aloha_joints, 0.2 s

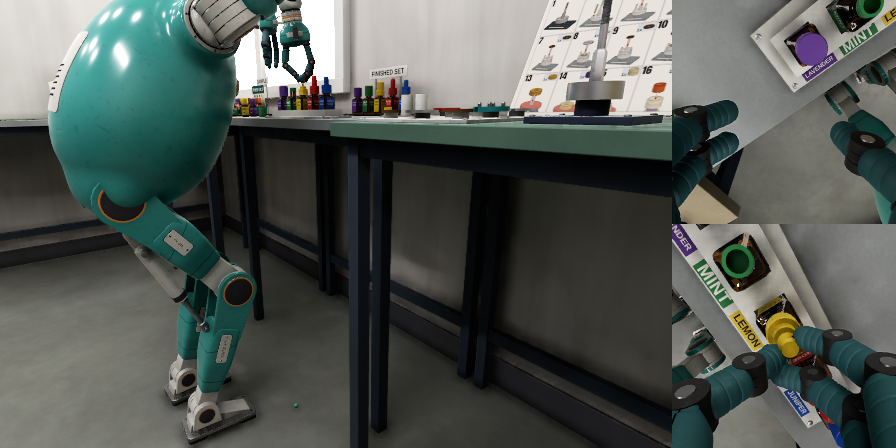R joints 150 49 -91 117 113 -77 122, 393 -3 979, 15 1 -99, 88 -45 13, 0, tips 0 -7 144, 12 14 147, -12 -2 142. L joints 133 78 -68 121 -58 101 -51, 380 170 1037, 0 0 -100, -64 -77 0, 60, tips 0 40 146, 12 -37 147, -12 -38 147. Torso joints 370. Base. Camera -270 -1100 883, 56 78 -28, 81 -58 -2
[2.321, 1.353, -1.178, 2.120, -1.016, 1.758, -0.897, 0.48, 0.000, 0.040, 0.146, 0.012, -0.037, 0.147, -0.012, -0.038, 0.147, 2.614, 0.863, -1.593, 2.037, 1.971, -1.343, 2.123, 0.00, 0.000, -0.007, 0.144, 0.012, 0.014, 0.147, -0.012, -0.002, 0.142, 0.370, 0.000, 0.000, 0.000]

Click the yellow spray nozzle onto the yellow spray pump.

[2.321, 1.353, -1.178, 2.120, -1.016, 1.758, -0.898, 0.48, 0.000, 0.039, 0.146, 0.012, -0.038, 0.147, -0.012, -0.038, 0.147, 2.629, 0.839, -1.617, 2.023, 1.979, -1.346, 2.280, 0.00, 0.000, 0.013, 0.133, 0.012, -0.015, 0.132, -0.012, -0.011, 0.137, 0.370, 0.000, 0.000, 0.000]
